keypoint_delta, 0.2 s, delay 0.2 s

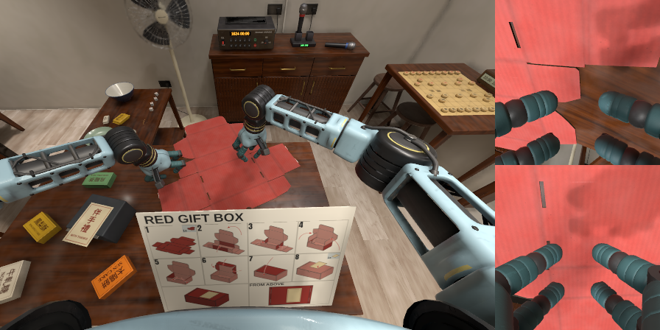R 5 503 432, -11 99 10, -90 -6 -44, 23, tips 19 -19 131, 19 19 131, -19 19 131, -19 -19 131. L -263 531 378, 8 93 35, -91 21 -36, 26, tips 19 21 109, 19 -21 109, -19 -21 109, -19 21 109. Base. Head 0 53. Camera 605, 0 80 60, 100 0 0

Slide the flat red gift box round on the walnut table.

R618537480460498505463487503t500500500i500500500m500500500r500500500 L506565539493489529494488525t500500501i500500500m500500500r500500500 B500500500 E500500
